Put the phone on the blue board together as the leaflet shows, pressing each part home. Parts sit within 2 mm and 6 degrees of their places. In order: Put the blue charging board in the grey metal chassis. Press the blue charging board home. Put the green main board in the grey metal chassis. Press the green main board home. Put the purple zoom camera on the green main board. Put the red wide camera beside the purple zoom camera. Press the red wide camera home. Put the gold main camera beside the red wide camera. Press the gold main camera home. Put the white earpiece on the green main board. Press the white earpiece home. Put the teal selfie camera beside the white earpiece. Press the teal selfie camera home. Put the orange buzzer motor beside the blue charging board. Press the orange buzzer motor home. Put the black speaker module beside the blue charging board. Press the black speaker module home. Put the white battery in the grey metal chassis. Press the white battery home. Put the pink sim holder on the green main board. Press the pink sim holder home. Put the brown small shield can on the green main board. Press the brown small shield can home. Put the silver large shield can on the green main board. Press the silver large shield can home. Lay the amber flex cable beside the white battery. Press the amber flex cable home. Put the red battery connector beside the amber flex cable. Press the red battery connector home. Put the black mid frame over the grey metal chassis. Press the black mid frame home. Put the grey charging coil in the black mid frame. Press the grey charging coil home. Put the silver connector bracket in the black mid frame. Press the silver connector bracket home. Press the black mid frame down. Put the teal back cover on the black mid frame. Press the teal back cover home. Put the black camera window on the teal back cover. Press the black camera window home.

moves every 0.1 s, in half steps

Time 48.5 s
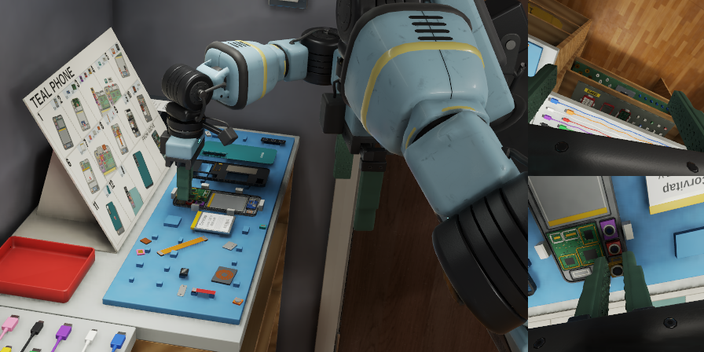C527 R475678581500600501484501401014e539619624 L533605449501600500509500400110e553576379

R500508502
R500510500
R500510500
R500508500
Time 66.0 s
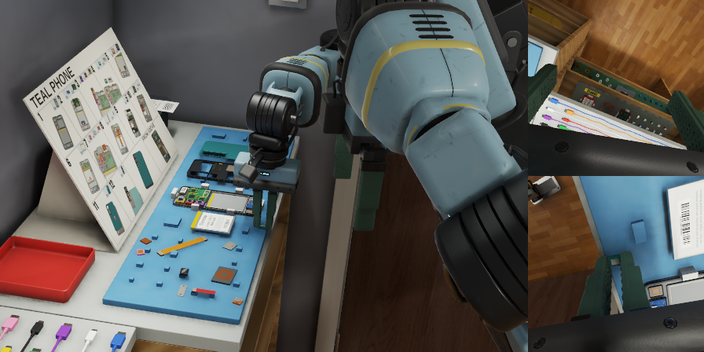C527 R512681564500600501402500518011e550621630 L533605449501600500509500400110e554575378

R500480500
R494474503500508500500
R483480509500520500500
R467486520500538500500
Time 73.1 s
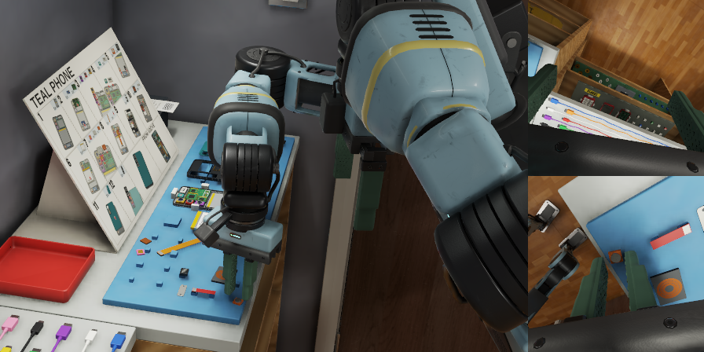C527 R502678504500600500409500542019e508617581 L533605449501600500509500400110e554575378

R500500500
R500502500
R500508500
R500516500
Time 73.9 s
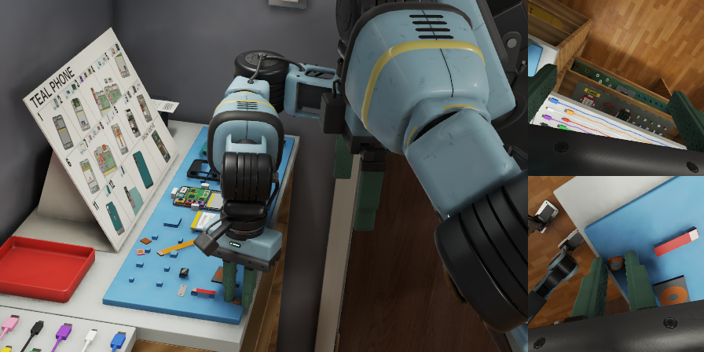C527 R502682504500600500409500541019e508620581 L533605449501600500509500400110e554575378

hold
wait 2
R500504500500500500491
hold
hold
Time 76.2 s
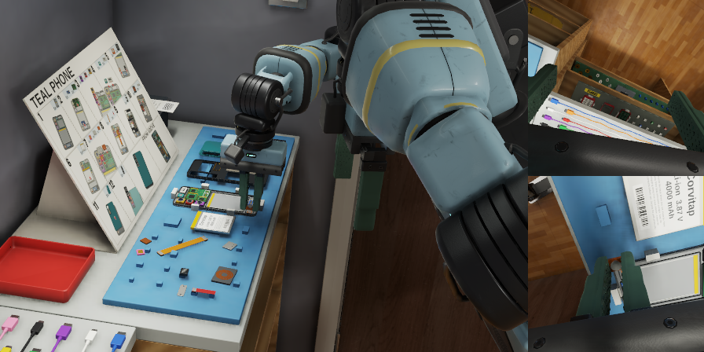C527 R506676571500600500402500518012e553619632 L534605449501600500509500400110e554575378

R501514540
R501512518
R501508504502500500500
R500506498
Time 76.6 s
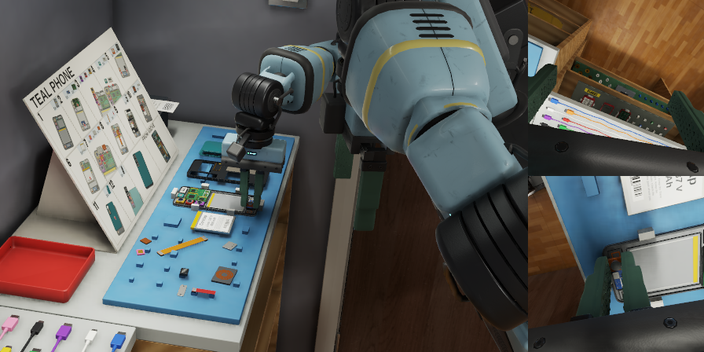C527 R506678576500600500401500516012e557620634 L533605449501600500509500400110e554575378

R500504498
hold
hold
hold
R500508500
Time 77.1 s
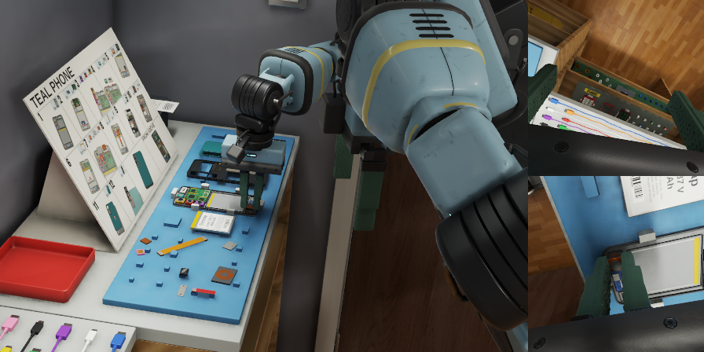C527 R506679576501600501401500516012e557620634 L533605449501600500509500400110e554575378

R500514500500498502500
R500512500
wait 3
R500500500500500500504
hold
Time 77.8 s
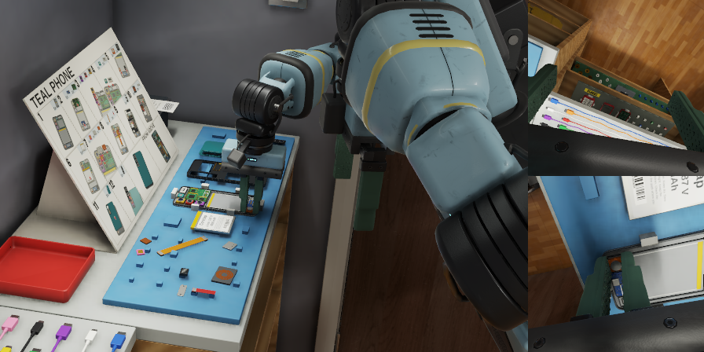C527 R506681576500600501401500515012e557621634 L533605449501600500509500400110e554575378

R500496500
R500490500
R500488500
R498492500500500498500
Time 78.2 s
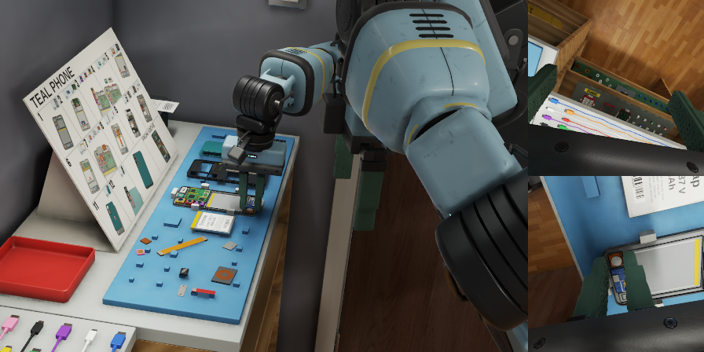C527 R506679576500600501401500515016e557620634 L533605449501600500509500400110e554575378

hold
hold
hold
R502502500500500500484
hold
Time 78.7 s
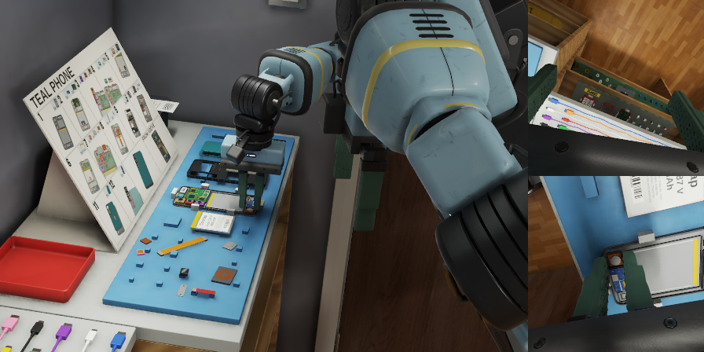C527 R506679576501600501401500515009e557620634 L533605449501600500509500400110e554575378

hold
hold
R500504500
R500510500
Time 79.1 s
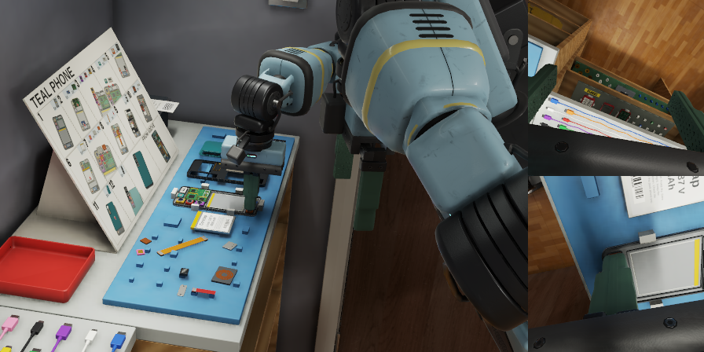C527 R506679576501600501401500515000e557621634 L533605449501600500509500400110e554575378

R500512500
R500510500
R498510500
hold
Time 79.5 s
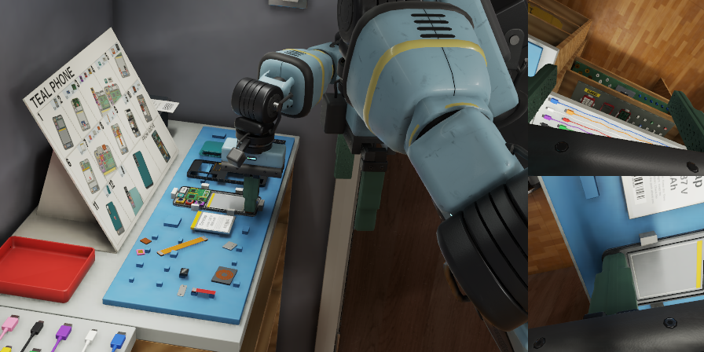C527 R506680576500600501401500515000e557621634 L534605448501600500509500400110e554575378

hold
R500498500
R497486496500500500519
R488478480
R480476457e452486478
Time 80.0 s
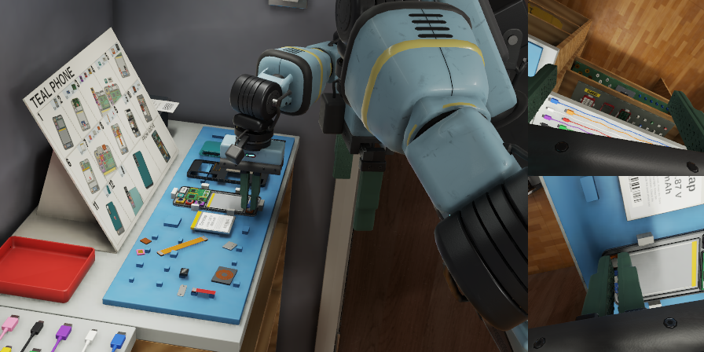C527 R505678574500600500401500515013e555620633 L533605449501600500509500400110e554575378

R468482430500498500500e424480460
R456486408500496500500e408486447
R451490395500496500500e399488430
R450494389500496500500
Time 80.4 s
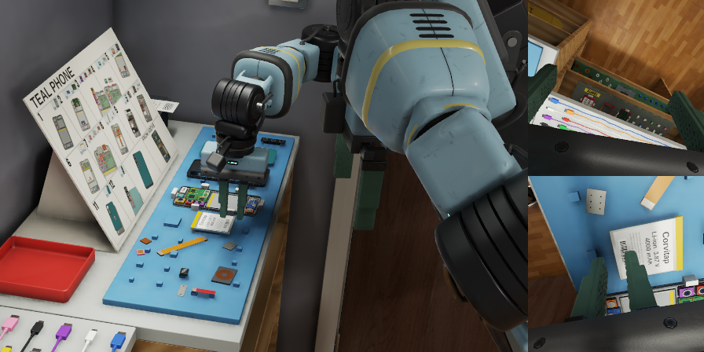C527 R497675556501600501401500513019e536617622 L533605449501600500509500400110e554575378

R450496387500496500500
R448498389500496500500
R451500395498496500500
R455504404498496502500
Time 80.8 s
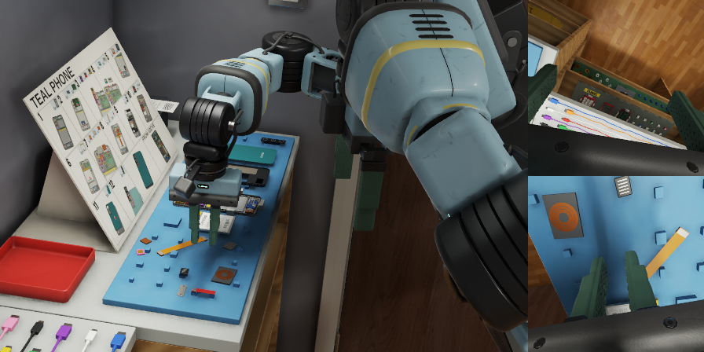C527 R486674532501600501401501510019e518617602 L533605448501600500509500400110e554575378

R465510425500496502500e459500428
R475514450e475500451
R488510476
hold
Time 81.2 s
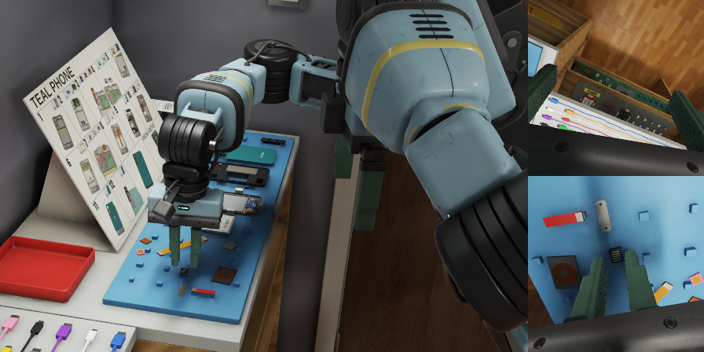C527 R480676520501600501400501509019e512617590 L533605448501600500509500400110e554575378

R500502500498500500500
hold
hold
R500504500
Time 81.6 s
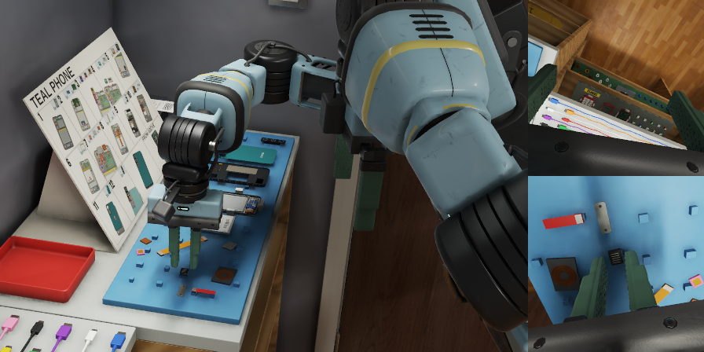C527 R480676520501600500400501509019e512617590 L533605449501600500509500400110e554575378

R500510500500498500500
R500514502
R500512500
R500508500
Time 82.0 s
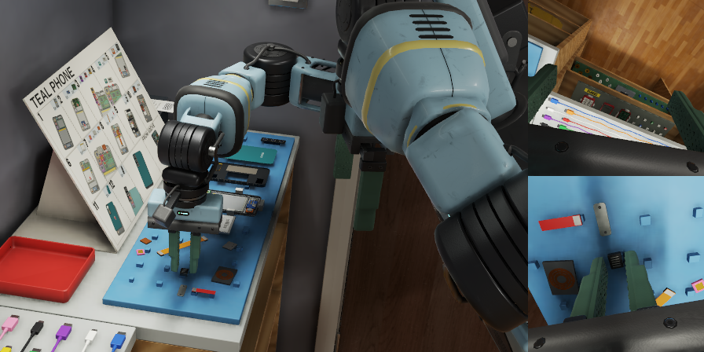C527 R480679520501600500400501508019e512618590 L533605449501600500509500400110e554575378

R500506500
hold
hold
hold
R500500500500500500491
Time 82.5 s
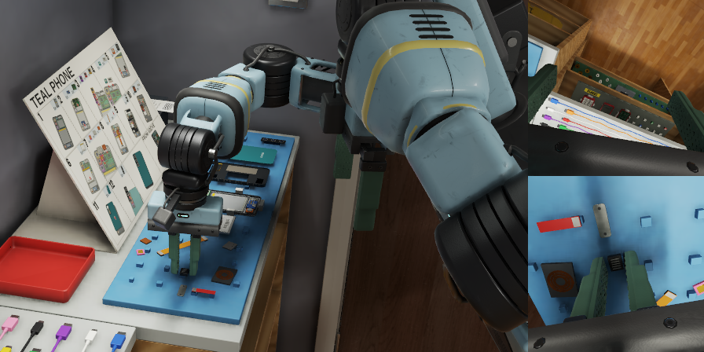C527 R480680520501600500400501508019e512619590 L533605449501600500509500400110e554575378

hold
hold
hold
R500496500
R500488500500500500497
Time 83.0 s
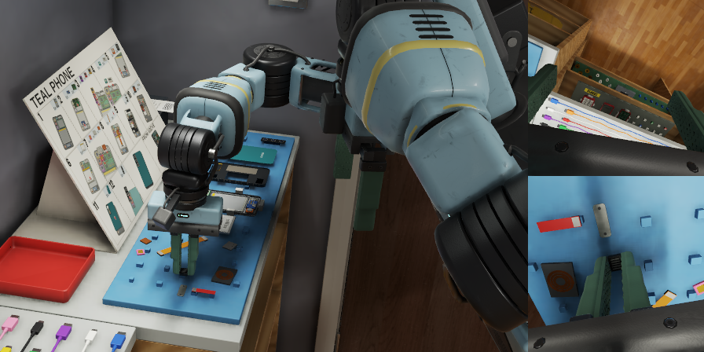C527 R480679520501600500400501508012e512619590 L533605449501600500509500400110e554575378

R504482511500508500500
R514482532500522500500
R524484559500540500500
R535488583500558500500
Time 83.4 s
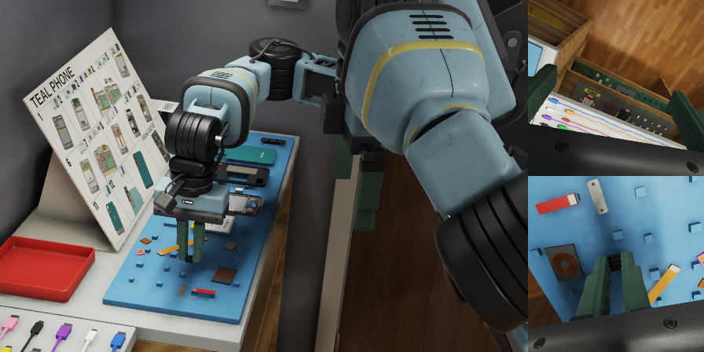C527 R483676527500600500403500524012e515617597 L533605448501600500509500400110e554575378

R540490601500570500500
R543494610500576500500e573494593
R546496614500578498500e585494593
R548496611500578498500
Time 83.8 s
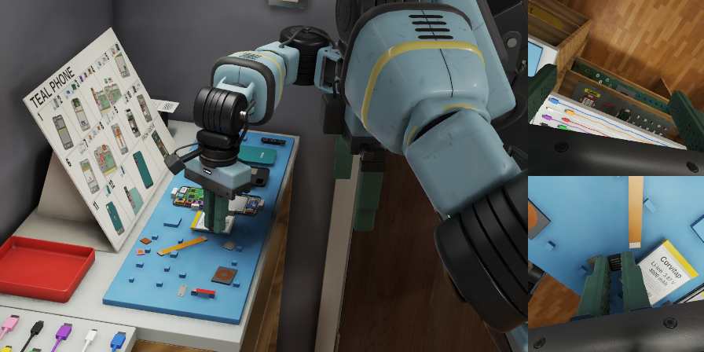C527 R492674550500600500430500571012e531616617 L533605449501600500509500400110e554575378

R546498612500578500500
R544500612500580500500
R543504610502576498500
R542504602502570498500
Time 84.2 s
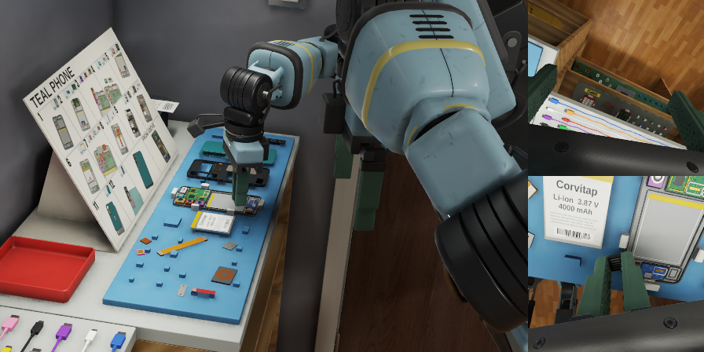C527 R502674574500600499480501598012e553619632 L533605449501600500509500400110e554575378

R535508585500560500500
R525512563500546500500
R515514538502528500500
R505512515
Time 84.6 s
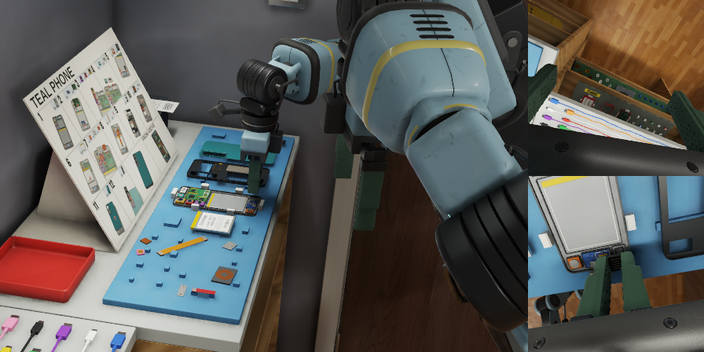C527 R508676589500600500516500599012e568620637 L534605449501600500509500400110e554575378

R500510502
R498506500
R498504500
R500502500
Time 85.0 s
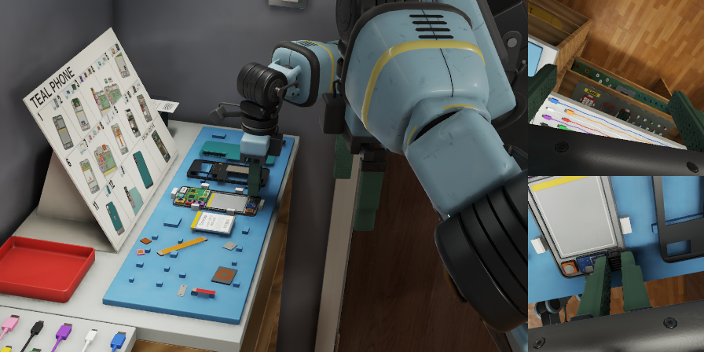C527 R508678589500600500516500599012e568621637 L533605449501600500509500400110e554575378

hold
hold
hold
R500504500
R500508500
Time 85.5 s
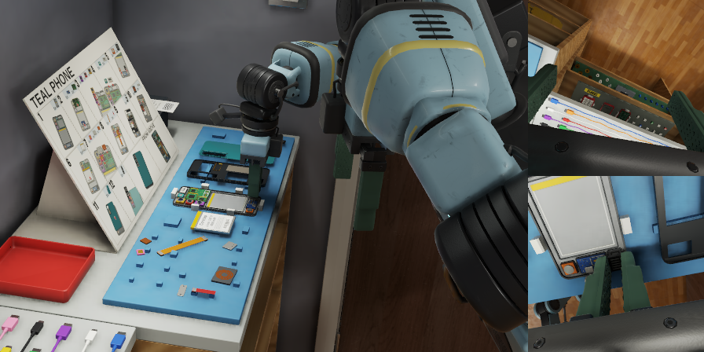C527 R508679589500600500516500599012e568621637 L533605449501600500509500400110e554575378

R500510500
R500510500
R500508500
R500506500
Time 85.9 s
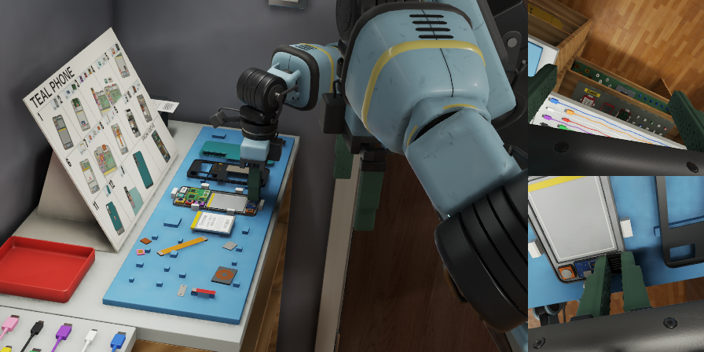C527 R508680589500600500516500599012e568621637 L533605449501600500509500400110e554575378

hold
hold
hold
R500500500500500500504
hold
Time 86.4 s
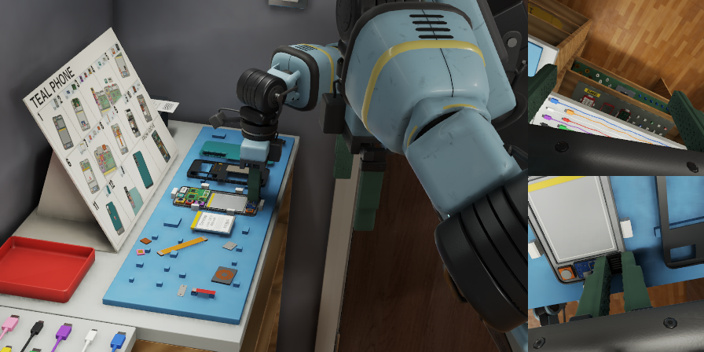C527 R508681589500600500516500599016e568621637 L533605449501600500509500400110e554575378

R500498500
R500492500
R500490500
hold
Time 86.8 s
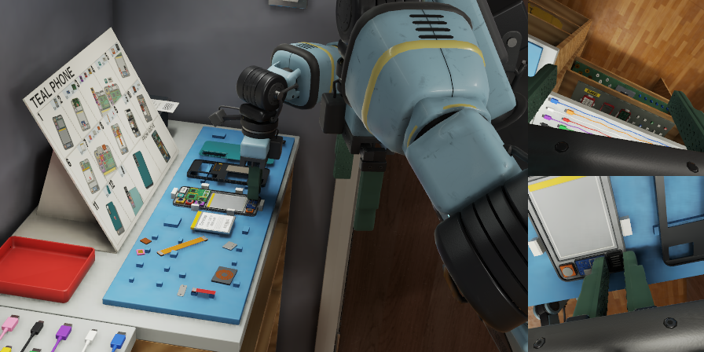C527 R508679589500600500516500599016e568621637 L533605449501600500509500400110e554575378

R500498500
R500500500500500500484
hold
hold
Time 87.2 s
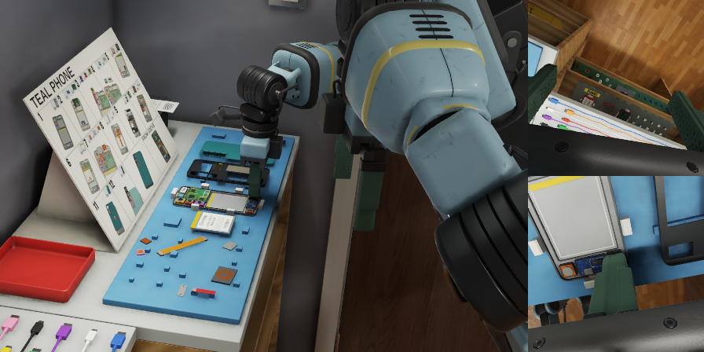C527 R508679589500600500516500599000e568621637 L533605449501600500509500400110e554575378

hold
R500502500
R500506500
R500510500
R500510500
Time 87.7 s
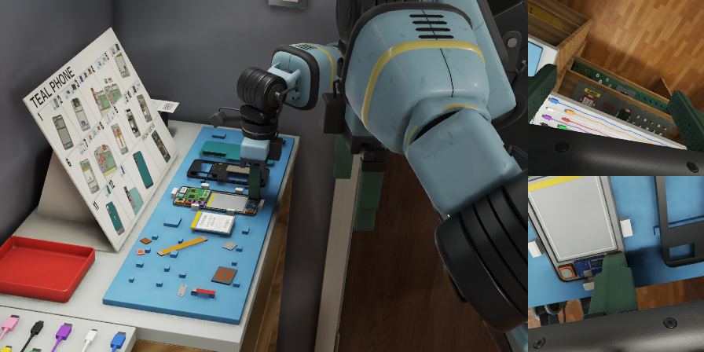C527 R508680589500600500516500599000e568621637 L533605449501600500509500400110e554575378

R500508500
R500510500
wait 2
R500498500
R498486498500500498540
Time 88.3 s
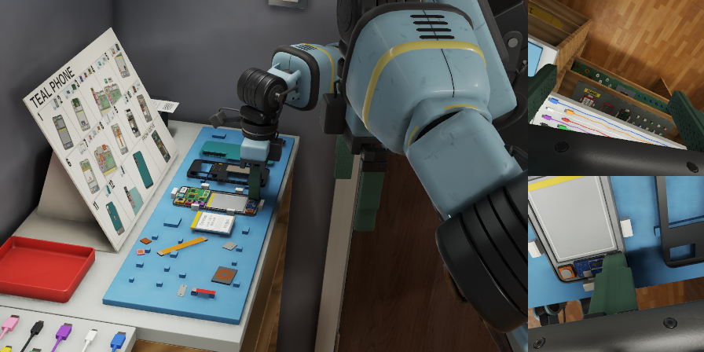C527 R508680589500600500516500599000e568621637 L534605448501600500509500400110e554575378

R487478484500500500540
R475476464500500500540
R459482440500500500540e427486478
R444486420500500500531
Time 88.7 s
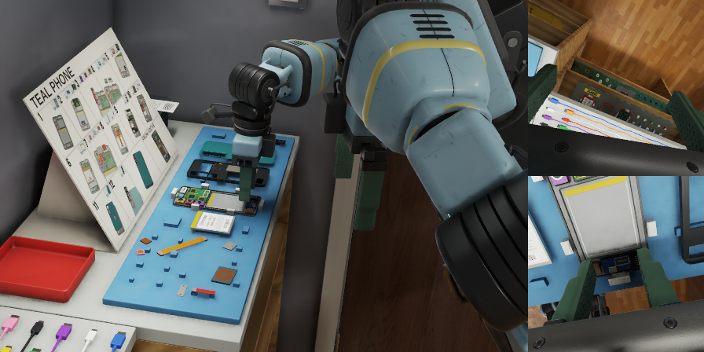C527 R503676582500600500516500599049e559620635 L534605449501600500509500400110e554575378

R438492411
R440498413
R454506433
R470512456
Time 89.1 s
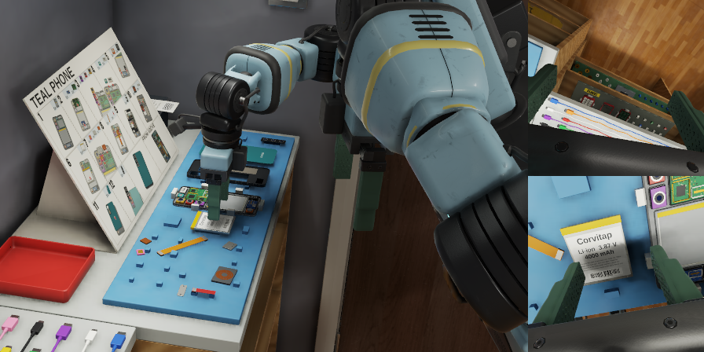C527 R491675564501600500516500599066e539618624 L533605448501600500509500400110e554575378

R486510480
hold
hold
hold
hold
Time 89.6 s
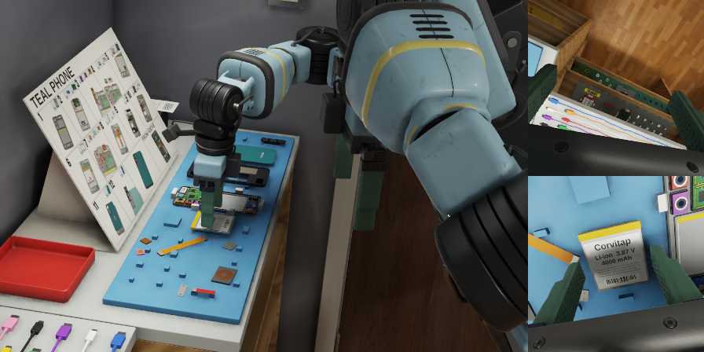C527 R489676561500600500516500599066e537618622 L533605449501600500509500400110e554575378

R500506500498500500500
R500512500
R500514500
R500514500
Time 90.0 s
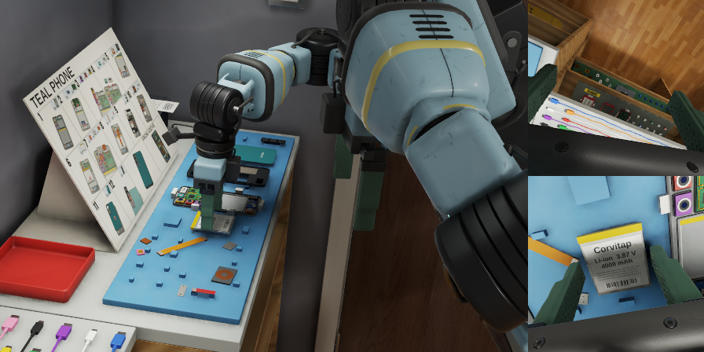C527 R489678561500600499516501599066e537619622 L533605449501600500509500400110e554575378

R502510500
hold
R500502500
hold
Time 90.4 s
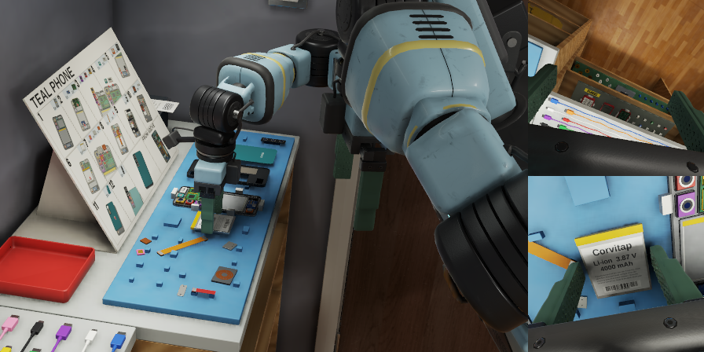C527 R489680561500600499516501599066e537619622 L533605449501600500509500400110e554575378

hold
hold
R500498500500500500489
hold
hold
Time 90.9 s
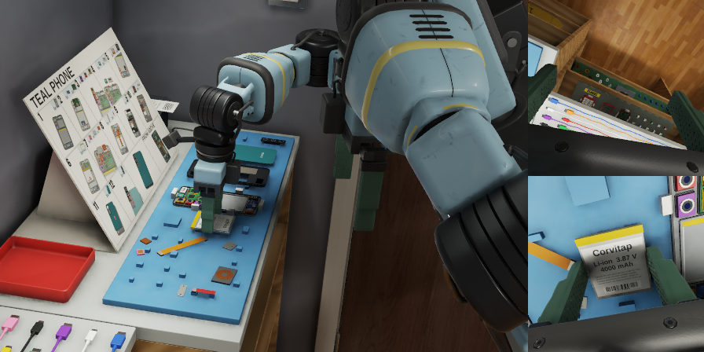C527 R489680561500600499516501599059e537619622 L533605449501600500509500400110e554575378

R500500500
R500496500
R500490500
R507482527
R518478578
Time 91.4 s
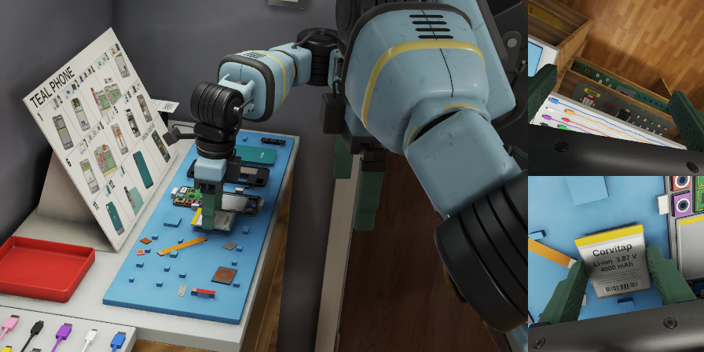C527 R490678563500600499516501599059e538619624 L533605448501600500509500400110e554575378

R525484607e585492554
R526498603
R518508570
R507512531502500500500
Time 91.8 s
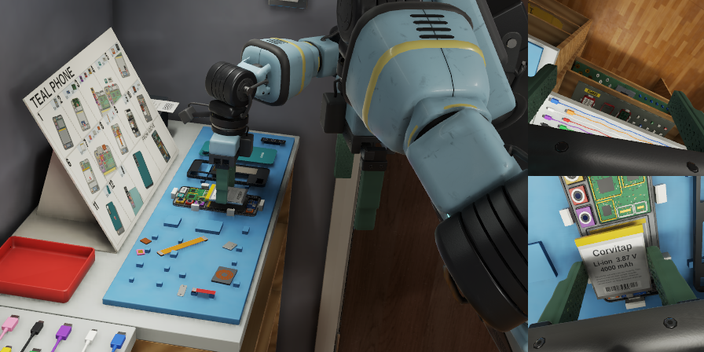C527 R495677584500600499516501599059e554619633 L534605449501600500509500400110e554576379

R499510506
R498506500
R500502500
hold
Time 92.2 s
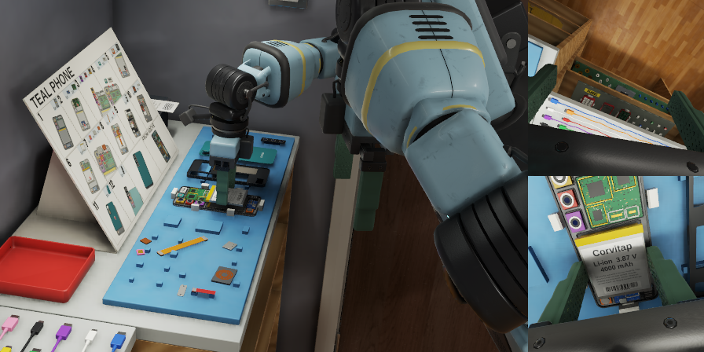C527 R495678585500600500516500599059e555619633 L533605449501600500509500400110e554575378

hold
hold
R500504498
R500508498
R500510500
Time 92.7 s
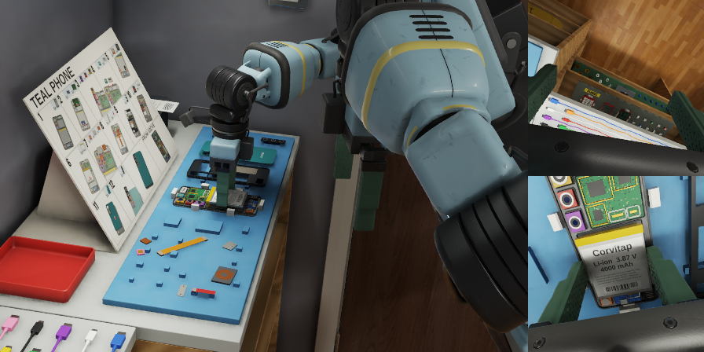C527 R495679584500600500516500599059e555620633 L533605449501600500509500400110e554575379

R500510500
R500508500
R500506500
R500504500
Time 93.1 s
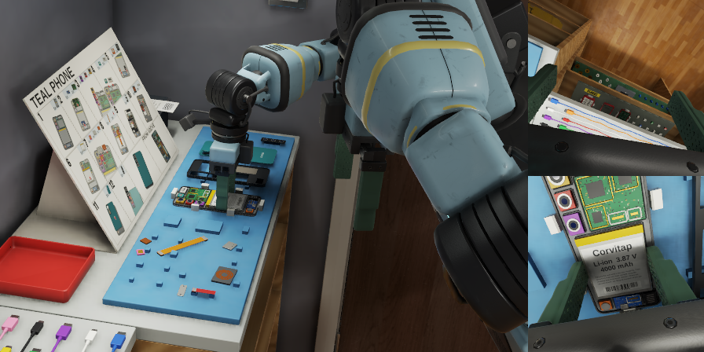C527 R495681584500600500516500599059e555620633 L533605449501600500509500400110e554575379

hold
hold
R500500500500498500510
R500500500500498500504
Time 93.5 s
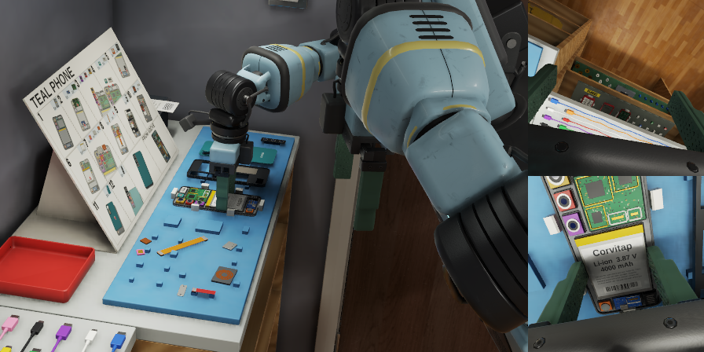C527 R495681584500600500516500599067e554620633 L533605449501600500509500400110e554575379

R500500500500500500500
R500492500
R500484500
R504488499
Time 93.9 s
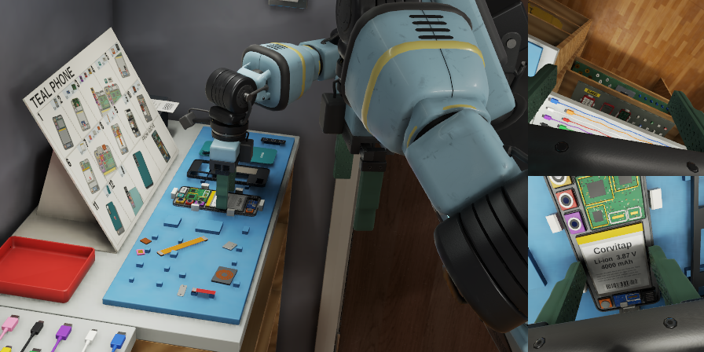C527 R495679584500600500516500599063e555620633 L533605449501600500509500400110e554575379

R506496499
R504498501
hold
R500500500
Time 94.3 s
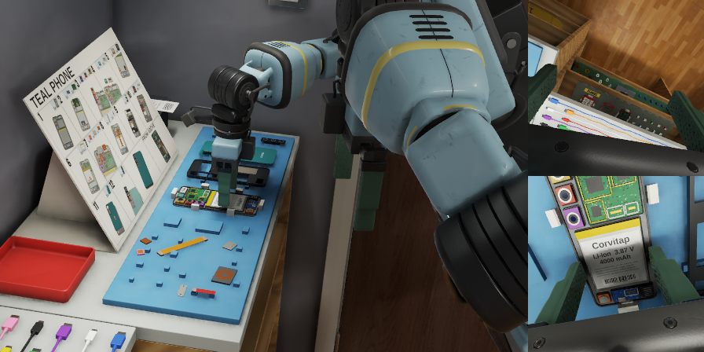C527 R496678584500600500516500599063e555620633 L533605449501600500509500400110e554575379

R500500498500500500467
R500502500
R500502500
hold
